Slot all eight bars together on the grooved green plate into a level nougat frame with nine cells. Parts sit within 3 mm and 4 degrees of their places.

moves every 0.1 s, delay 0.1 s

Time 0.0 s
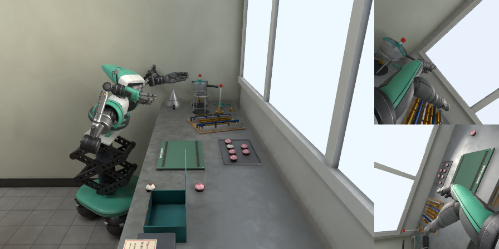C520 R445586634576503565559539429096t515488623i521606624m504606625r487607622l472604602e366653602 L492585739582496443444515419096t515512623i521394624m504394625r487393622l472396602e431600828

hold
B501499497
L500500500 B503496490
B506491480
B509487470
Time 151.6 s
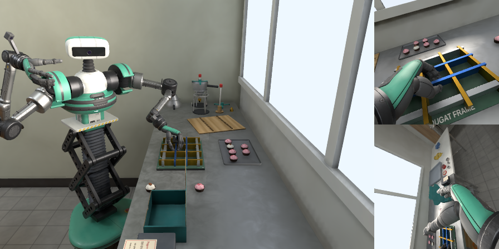C520 R372537518600503507505540408096t515488623i521606624m504606625r487607622l472604602e295605545 L483653583511589456401513501010t515466624i524440625m507441625r490457556l478458551e472594685

Lt500502500r500502507l500501504
Lr500500504l500501503
Lr500500502l500500502
Lr500500502
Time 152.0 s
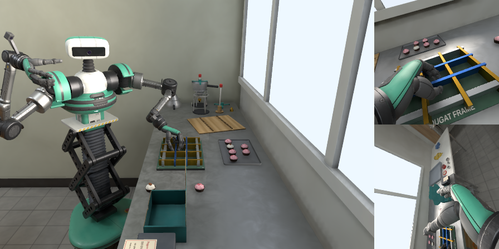C520 R372537518600503507505540408096t515488623i521606624m504606625r487607622l472604602e295605545 L483653583511589456401513501017t515469624i524437625m507437625r490459562l478460556e472594685

Ll501500502
Lr500500502l501500502
L500495500r500500502
L500490500l500500502
L500482501r500501501
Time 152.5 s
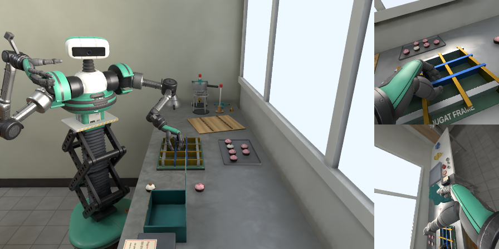C520 R372537518600503507505540408096t515488623i521606624m504606625r487607622l472604602e295605545 L483651583511589456401513501017t515469624i524437625m507437625r490459565l479461559e472593685

L500474501r500501501e502488503
L498464501e502485503
L496456502e502483504
L493455503e502483505
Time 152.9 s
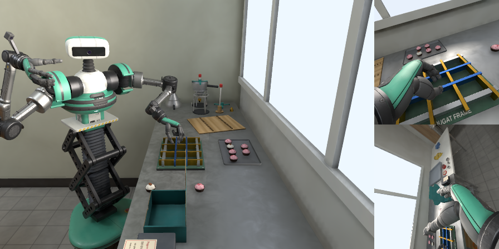C520 R372536518600503507505540408096t515488623i521606624m504606625r487607622l472604602e295605545 L483639583511589456401513501017t515469624i524437625m507437625r490460566l478461560e473589687

L492459504e502484505
L492466504e501487503
L494474504
L496484502
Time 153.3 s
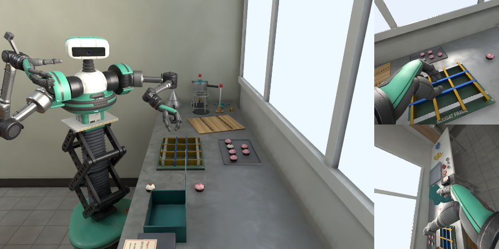C520 R372536518600503507505540408096t515488623i521606624m504606625r487607622l472604602e295605545 L479621585511589456401513501017t515469624i524437625m507437625r490460566l478461560e474582689

L498494501
hold
hold
hold
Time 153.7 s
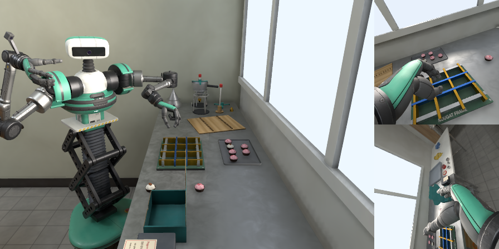C520 R372537518600503507505540408096t515488623i521606624m504606625r487607622l472604602e295605545 L479620585511589456401513501017t515469624i524437625m507437625r490460566l478461560e474581689

hold
hold
hold
hold
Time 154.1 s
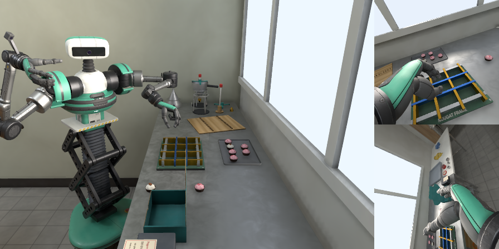C520 R372537518600503507505540408096t515488623i521606624m504606625r487607622l472604602e295605545 L479620585511589456401513501017t515469624i524437625m507437625r490460566l478461560e474581689

hold
hold
hold
hold
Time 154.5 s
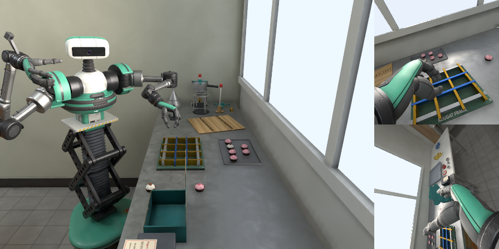C520 R372537518600503507505540408096t515488623i521606624m504606625r487607622l472604602e295605545 L479620585511589456401513501017t515469624i524437625m507437625r490460566l478461560e474581689

done
